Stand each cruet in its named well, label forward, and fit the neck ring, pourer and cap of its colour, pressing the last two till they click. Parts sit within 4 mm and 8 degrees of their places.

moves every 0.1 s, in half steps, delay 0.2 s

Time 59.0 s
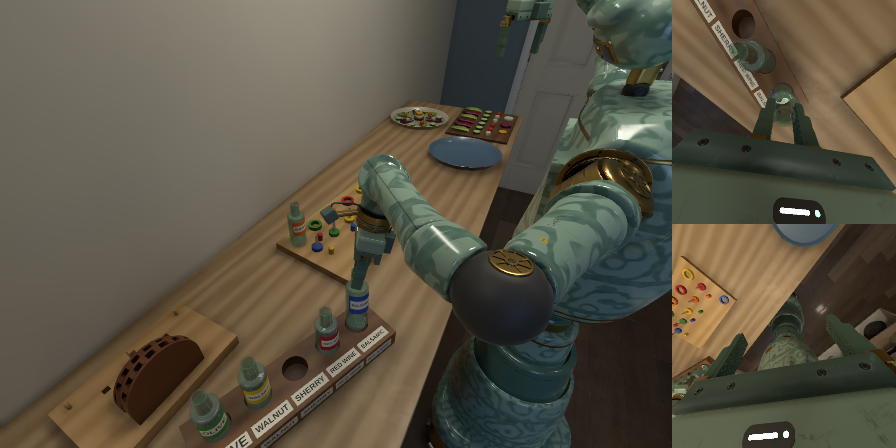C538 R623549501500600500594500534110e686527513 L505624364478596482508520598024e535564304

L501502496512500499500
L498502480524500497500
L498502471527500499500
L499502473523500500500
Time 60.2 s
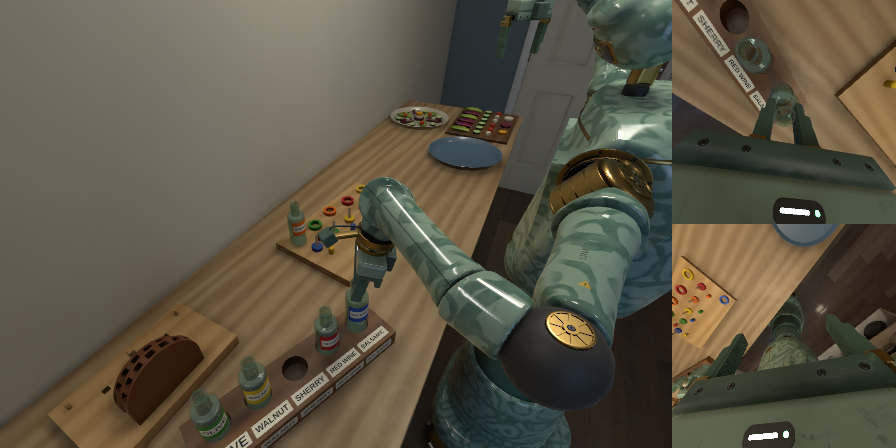C538 R623549501500600500594500534110e686527513 L504628359479598501509501600024e546573293

L500516500
L500508500500500500515
hold
hold
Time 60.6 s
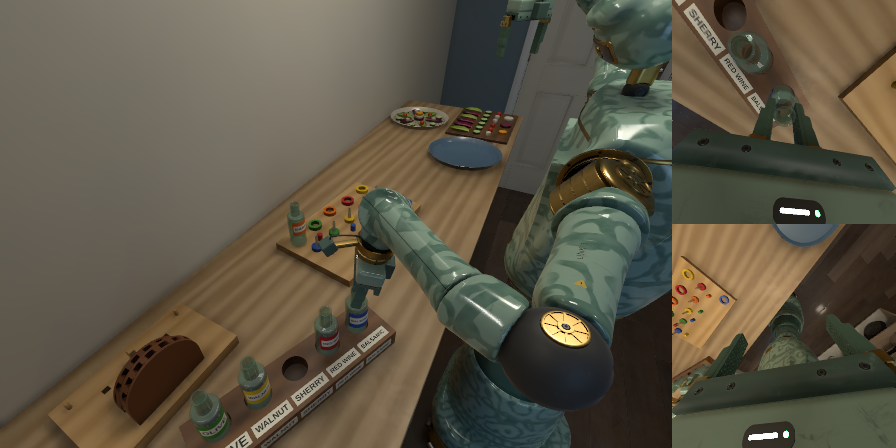C538 R623549501500600500594500534110e686527513 L504632359480598501509501600027e546573293

hold
L502496499
L502480499
L499460504
L489442522
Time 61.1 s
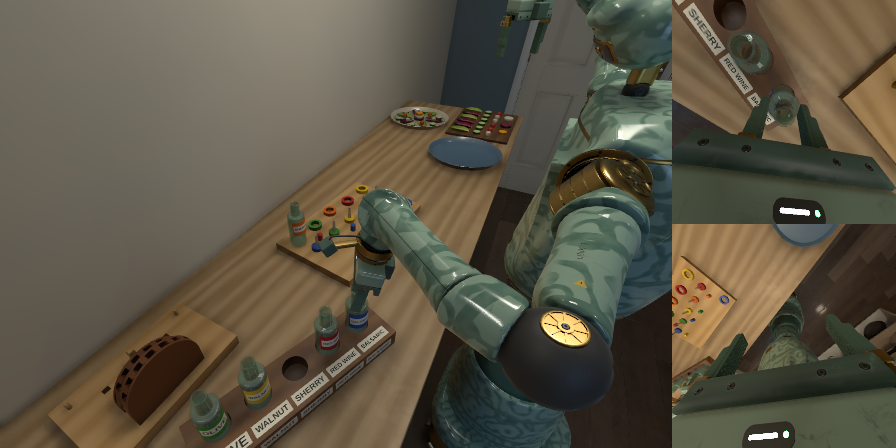C538 R623549501500600500594500534110e686527513 L504631359480598501509501600039e546573293

L478438541501502502510
L466452565501504504500
L457472585501502504500
L453484592501502504500
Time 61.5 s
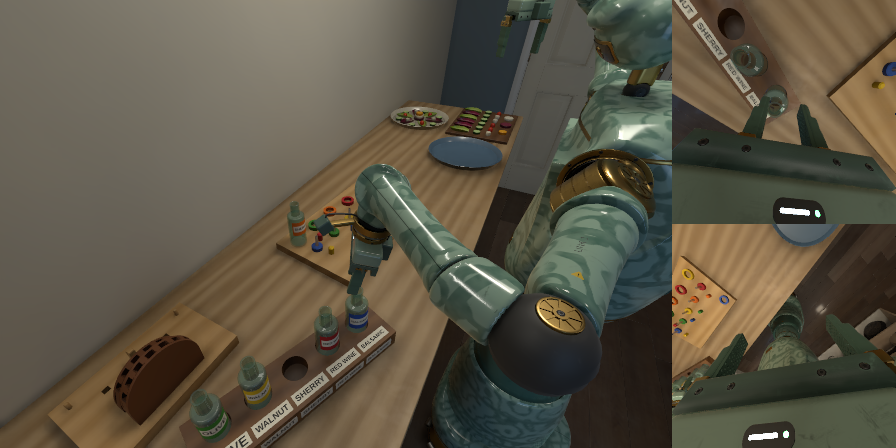C538 R623549500500600500594500534110e686527513 L502621364479598502509500600049e542570296

L452488594501504504500e446452588
L451490593501504504500e452460590
L451488593502502506500
L453490592502502506500
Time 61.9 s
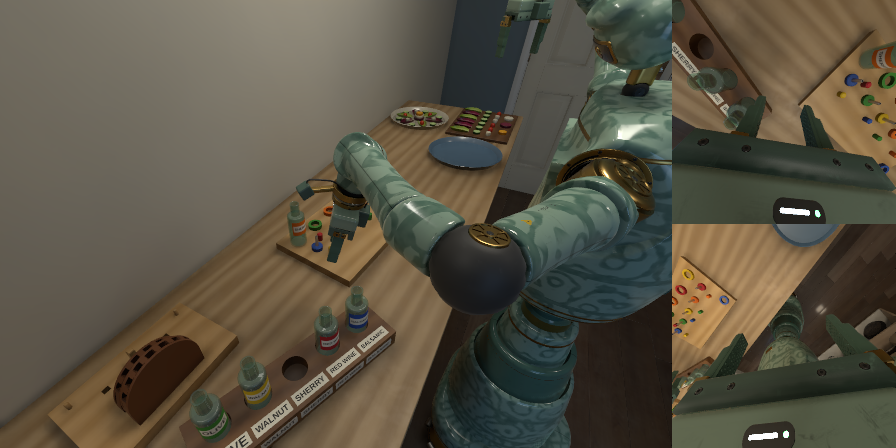C538 R623549501500600500594500534110e686527513 L491616385476597502512501599049e527557318

L451490593502504506500
L449490593502504506500
L451490593
L451490593502504506500
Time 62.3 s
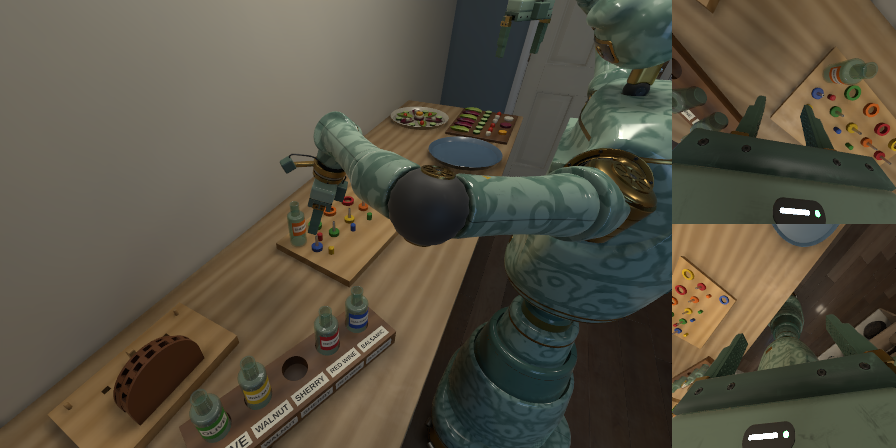C538 R623549501500600500594500534110e686527513 L482614402474596503513501599049e521555333

L452492588
L457500578502502506500
L464508566502502506500
L474514542
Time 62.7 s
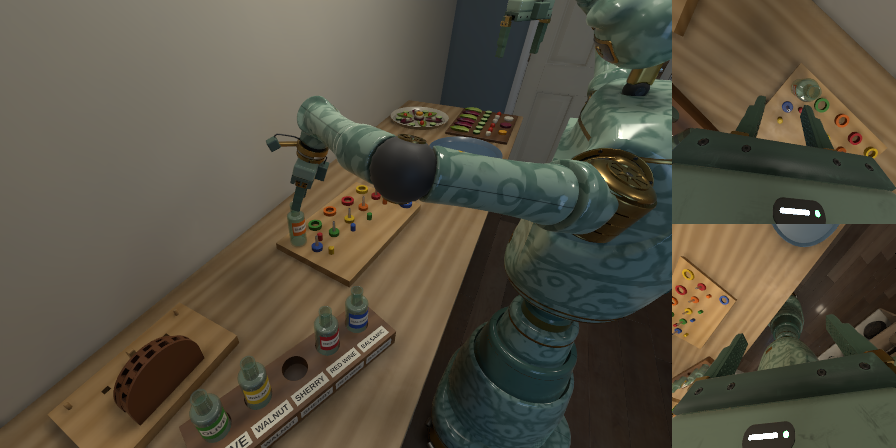C538 R623549501500600500594500534110e686527513 L472612422472596504516501599049e518554355

L487516520
L493512506
hold
L499502498
